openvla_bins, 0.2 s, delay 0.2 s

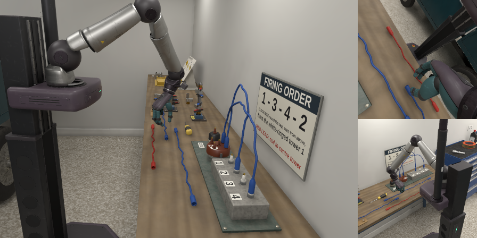R -65 12 1279, 16 89 42, -83 35 -43, 30, tips 15 24 124, 24 69 126, 7 70 125, -10 40 66, -22 40 59. Base. Camera 1329, 5 -95 -32

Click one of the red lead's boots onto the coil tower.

113 118 162 136 141 152 81 128 128 128 128 128 128 128 128 128 128 128 128 128 128 128 128 128 128
